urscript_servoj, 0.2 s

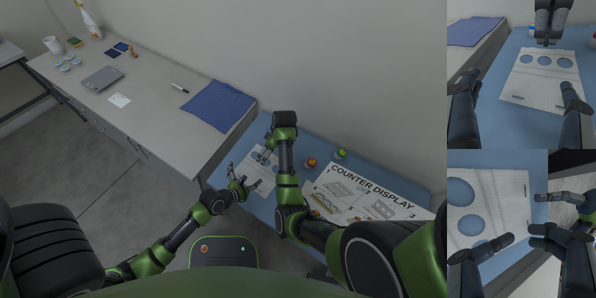R joints 0 12 100 -4 -108 -141, 475 -173 96, -44 37 -82, -63 53 58, 19, tips 0 -19 129, 12 17 130, -12 17 130. L joints -44 -19 111 33 -37 62, 421 -94 82, 83 -32 -46, -43 -88 -18, 126, tips 0 75 145, 12 -74 147, -12 -74 147. Torso joints 695. Base. Camera 100 0 835, 51 0 -86, 0 -100 0
servoj([-0.0074, 0.2123, 1.7387, -0.0622, -1.8872, -2.4600]) # right
rq_move(216) # right
set_thumb([0.000, -0.019, 0.129]) # right
set_index([0.012, 0.017, 0.130]) # right
set_middle([-0.012, 0.017, 0.130]) # right
servoj([-0.7758, -0.3253, 1.9434, 0.5783, -0.6454, 1.0884]) # left
rq_move(0) # left
set_thumb([0.000, 0.075, 0.145]) # left
set_index([0.012, -0.074, 0.147]) # left
set_middle([-0.012, -0.074, 0.147]) # left
set_torso([0.695])
set_base([0.000, 0.000, 0.0000])

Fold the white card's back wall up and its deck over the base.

servoj([-0.0069, 0.2135, 1.7435, -0.0624, -1.8926, -2.4610]) # right
rq_move(215) # right
servoj([-0.7758, -0.3256, 1.9500, 0.5735, -0.6517, 1.0951]) # left
set_torso([0.690])
set_base([0.000, 0.000, 0.0003])
